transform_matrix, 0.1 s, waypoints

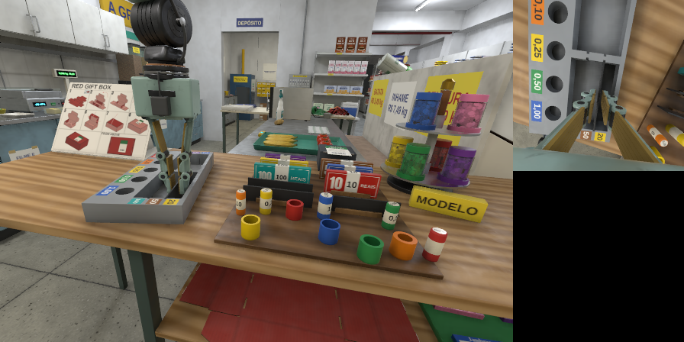R 663 -192 46, 0 0 -100, 22 -98 0, 16. Camera 189 -479 275, 92 17 -34, 20 -98 4
matrix: 0.977 0.215 0.000 0.663 0.215 -0.977 -0.001 -0.192 -0.001 0.001 -1.000 0.046; gripper: 0.016

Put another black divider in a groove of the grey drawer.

matrix: 0.977 0.215 0.000 0.664 0.215 -0.977 -0.001 -0.192 0.000 0.001 -1.000 0.046
